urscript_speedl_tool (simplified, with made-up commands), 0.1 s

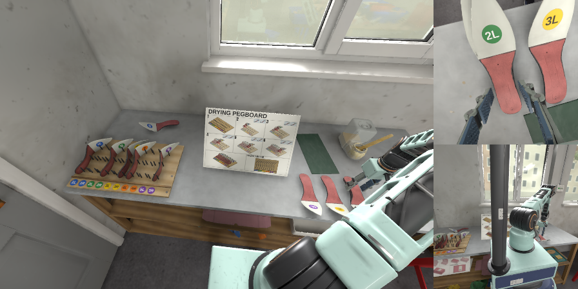R 630 723 381, 1 100 4, -100 1 6, 56. Base. Head 6 49. Camera 763, 0 75 66, 100 0 0

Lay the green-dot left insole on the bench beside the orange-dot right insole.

speedl(in_tool([0.000, 0.000, 0.000, 0.00, 0.00, 0.00]), a=5)
rq_move(193)
set_base([0.000, 0.000, 0.00])
set_head([0.00, 0.00])
